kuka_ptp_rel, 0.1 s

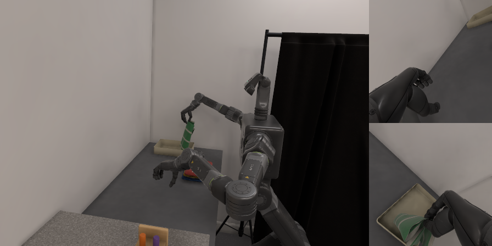R joints 69 75 -45 55 90 -76 -32, 464 -650 247, -4 -1 -100, 99 13 -4, 0, tips 15 27 123, 20 40 122, 6 41 122, -12 47 122, -28 49 110. L joints 48 75 -51 134 54 -49 34, 413 211 194, 22 -12 -97, -84 49 -26, 52, tips 15 -13 124, 21 -81 125, 4 -81 125, -13 -81 122, -27 -83 109. Torso joints 314. Base. Camera 178 1270 760, 15 -96 -26, -98 -17 6

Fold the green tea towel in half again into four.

R: PTP_REL {A1 -1.01, A2 -0.18, A3 -0.02, A4 -0.14, A5 0.42, A6 1.42, A7 -0.12}
